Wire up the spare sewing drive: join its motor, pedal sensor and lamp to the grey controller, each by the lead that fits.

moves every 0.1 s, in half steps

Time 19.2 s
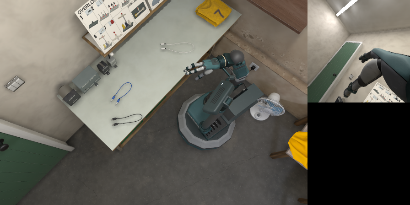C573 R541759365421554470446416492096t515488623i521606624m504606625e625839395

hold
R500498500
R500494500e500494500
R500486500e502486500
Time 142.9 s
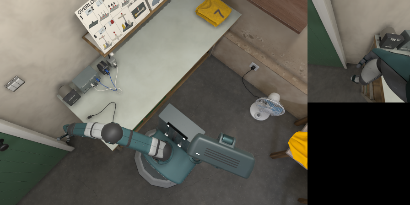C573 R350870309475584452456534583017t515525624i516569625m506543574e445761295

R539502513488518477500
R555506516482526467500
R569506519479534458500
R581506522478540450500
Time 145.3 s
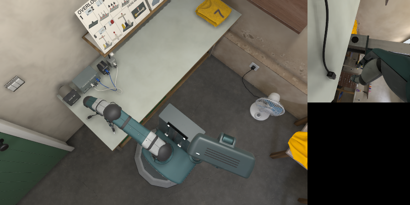C573 R426876328521558422598485515017t515525624i516569625m506543574e440785325

R482524497500496500500
R476532496502494502500
R474536494502494502500
R476536494502496500500
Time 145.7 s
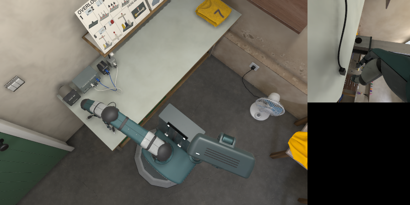C573 R421884326524559423597485519017t515525624i516569625m506543574e436791324

R484536497502498500500
R492534499
R498530500
R500526500
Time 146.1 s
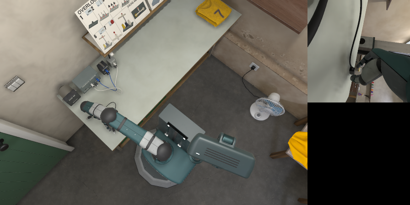C573 R420891326525559424597485520017t515525624i516569625m506543574e433798324

R500518500
R500512500
R500506500500500500500
hold
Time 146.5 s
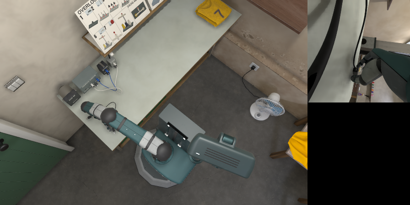C573 R419893326525559424597485520016t514525624i516569625m506543574e433800324

hold
Rt502506500i500496500
hold
R500500498
Rt502505500i500496500
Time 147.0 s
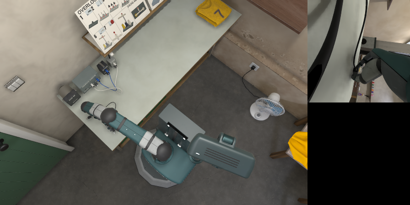C573 R419893326525559424597485520009t514530624i516565625m506543574e433800324

Rt501504500i500496500
Rt501504500i500496500
Rt501504500i500496500
Rt500504500i500496500
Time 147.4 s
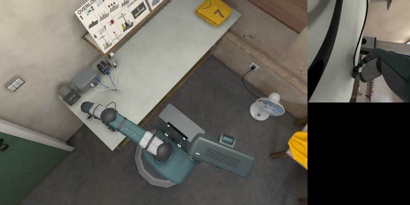C573 R419893326525559424597485520003t515534624i516561626m506543574e433800324

Rt501500500i500499500
Rt501505498i501494498m500500499
Rt501509497i501490497m500500497
Rt501506498i501495498
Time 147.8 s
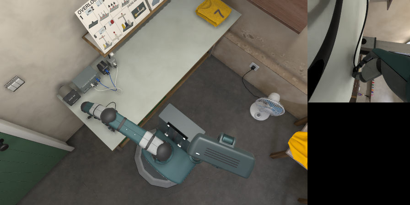C573 R419893326525560424597485520002t515535624i516560625m506544573e433800324

Rt501506498i501495498m500500497
Rm500500497
Rm500500497
R500496500m500500497
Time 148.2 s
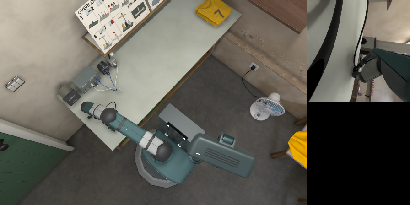C573 R419893326525559424597485520002t515535624i516560625m506544569e433800324

R500490500
R500482502t500505499m500500497
R498472506
R493460515500502500500
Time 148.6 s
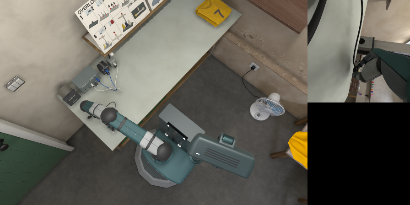C573 R419888327525560423597485519002t515535624i516560625m506544566e433798324

R486450523500504500500m500501498
R484446529500504500500
R484448531500504500500
R490464521
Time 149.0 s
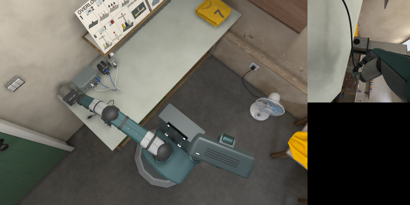C573 R415877333522560423598486516003t515535624i516560625m506545564e436794326

R497486508500502500500t500506498
R500498502500500500500
R500500500
hold
hold
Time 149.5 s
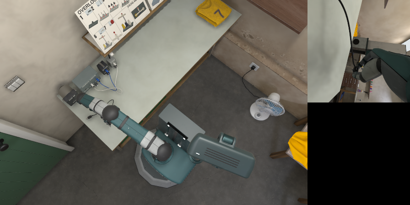C573 R415876334521560423598486516002t515535624i516560625m506545564e436794326

R502498502495498508500
R506498506491496517500
R511496511486492529500
R515492515479486543500
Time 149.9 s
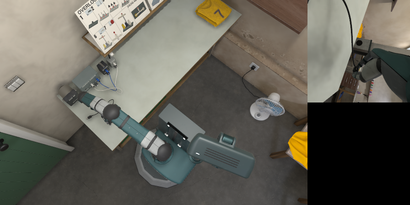C573 R416875335517557420598499520002t515535624i516560625m506545564e439790327

R517490519476480552500i500493498
R518490523476474558500t501508498i501492498m500500499
R518490523477468560500t500509497i501491497
R516488523481464561500t501511497i502489497m500500499
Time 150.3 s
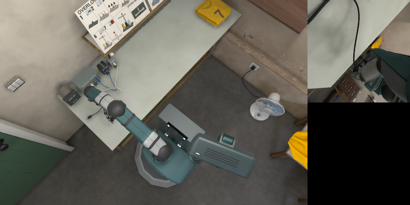C573 R420873340510546412583544533002t515536624i516560625m506545564e447779328

R514488521483460559500t501512496i502488496
R514488521488456557500t501513496i502487496m500500499
R514486525492452556500
R514486529496450554500
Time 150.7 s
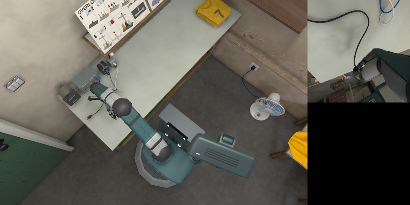C573 R424870345520544413541577548002t515536624i516560625m507545563e455769327

R515486535502450550500
R517484539508448549500
R517484543512446547500
R519484546517444543500
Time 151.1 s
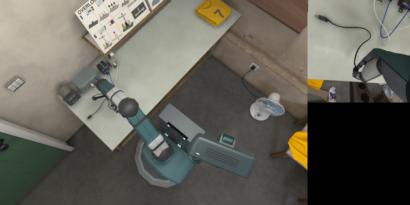C573 R428868355534558426489580558001t515536624i516560625m507545563e464760324

R519484546523442540500
R519484546527442534500
R519486544530442530500
R521488544536442525500
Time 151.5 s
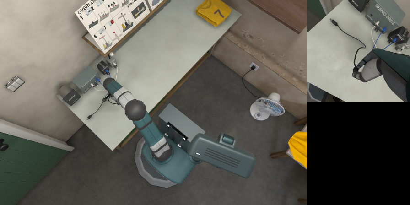C573 R433865366542580458444560557001t515536624i516560625m507545563e473752319

R523492544542444523500
R523494542547450520500
R523500542553454516500
R525506544557456512500
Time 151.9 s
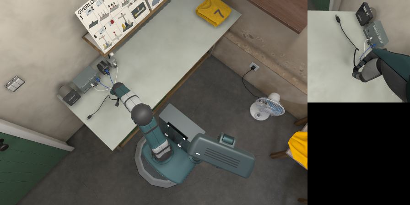C573 R438865378537593505416531545001t515536624i516560625m507545563e481746312

R525508544562460509500
R523510544564464505500
R521510540558470500500
R518510533550478498500
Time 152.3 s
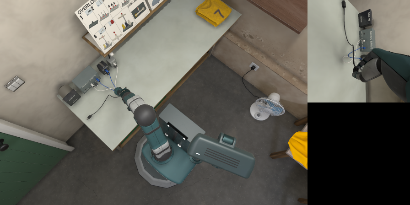C573 R442866389525580554405511529001t515536624i516560625m507545563e483746312

R514508523538484497500
R509506515524490498500
R503502508512496499500t500510497i502488496
Rt499506499i501493498
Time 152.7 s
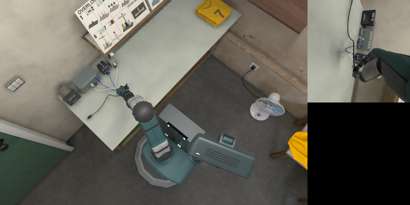C573 R444866393522567571403507523002t515536624i516560625m507545563e482748316

Rt499504499i501494498
Rt500505498m500500501
hold
hold
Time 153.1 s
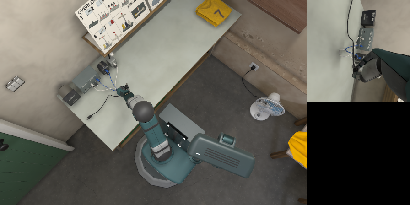C573 R444866393522567571403507523003t514535624i516560625m507545563e482748316

hold
B503500500
B511500501
B521500502
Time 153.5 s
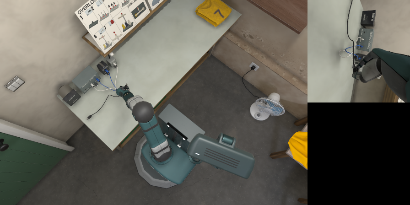C573 R443867392521567571403507523003t514535624i516560625m507545563e480748315

B531500503
B540500503
B548500504
B555500505
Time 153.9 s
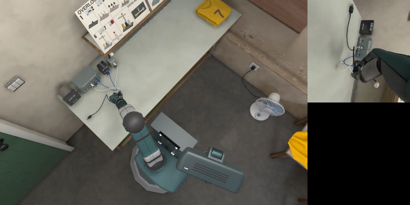C573 R430867378521567571403507522003t514535624i516560625m507545563e469748302

B560500505
B564500505
B566500506
B567501506
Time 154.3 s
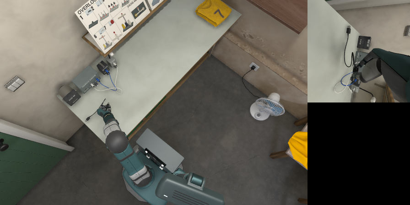C573 R411866356520567572402507520003t514535624i516560625m507545563e451748280

B566501506
B563500504
B558500503
B552500504
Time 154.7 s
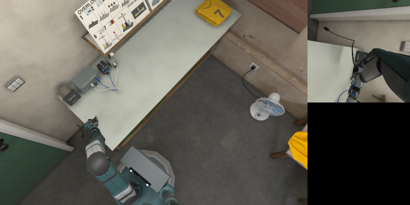C573 R392866333519567572402507519003t514535624i516560625m507545563e433748258

B544500504
B536500503
B527500503
B517500502
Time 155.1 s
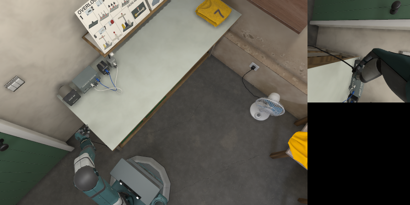C573 R381866320518567572402507518003t514535624i516560625m507545563e422748245

B507500499
B506500490
B514500475
R498500498 B524499459
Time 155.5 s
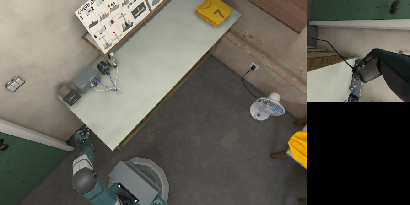C573 R381867319520567571402507521003t514535624i516560625m507545563e420748242

R498500498 B532499446
B538498439
R502500500 B540498434
B539498435
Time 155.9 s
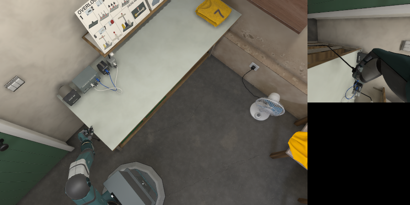C573 R389867318533567567408507539003t514535624i516560625m507545563e414748236

Rt502506499m500500501 B535498442
B529499453
B520499468
R500500500 B510500484
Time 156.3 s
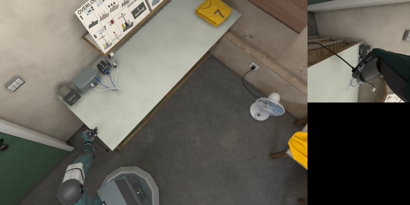C573 R395867317543567561415507552003t515535624i516560625m507545564e408748233

R500500502
hold
hold
hold
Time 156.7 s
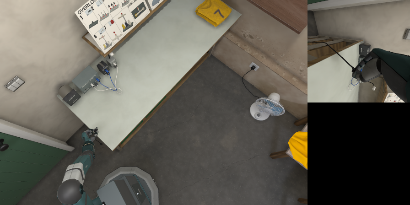C573 R395867317543567561415507552003t515535624i516560625m507545564e407748232

hold
hold
hold
hold
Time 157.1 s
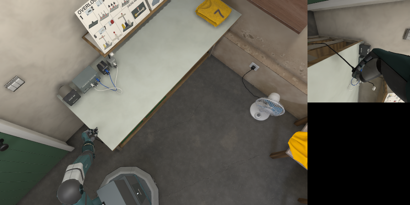C573 R395867317543567561415507552003t515535624i516560625m507545564e407748232

hold
hold
hold
hold
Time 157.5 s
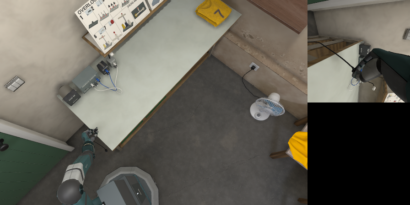C573 R395867317543567561415507552003t515535624i516560625m507545564e407748232

hold
hold
hold
hold
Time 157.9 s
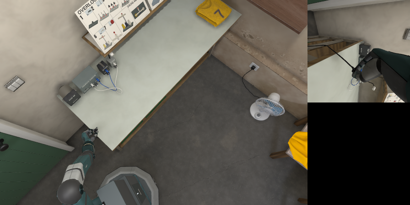C573 R395867317543567561415507552003t515535624i516560625m507545564e407748232

hold
hold
hold
Rt500506498
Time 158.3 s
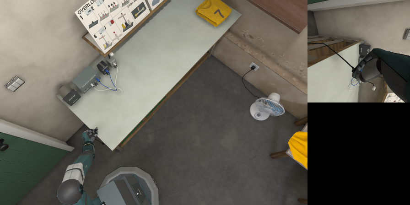C573 R395867317543567561415507552003t515535624i516560625m507545564e407748232

hold
hold
hold
hold
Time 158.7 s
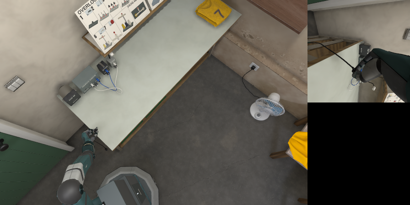C573 R395867317543567561415507552003t515535624i516560625m507545564e407748232

hold
hold
hold
hold
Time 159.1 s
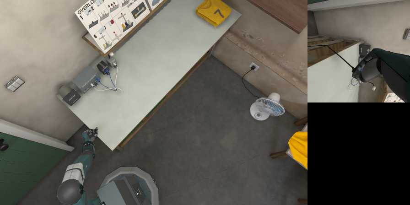C573 R395867317543567561415507552003t515535624i516560625m507545564e407748232

hold
hold
hold
hold
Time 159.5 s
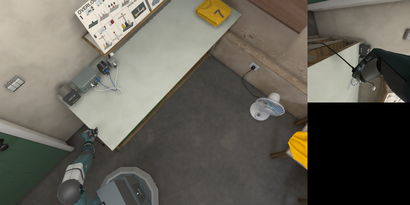C573 R395867317543567561415507552003t515535624i516560625m507545564e407748232

hold
hold
hold
hold
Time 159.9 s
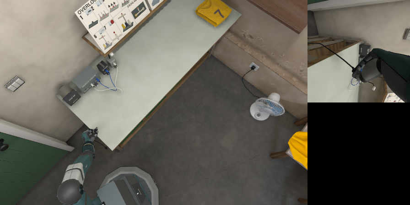C573 R395867317543567561415507552003t515535624i516560625m507545564e407748232

hold
hold
hold
hold
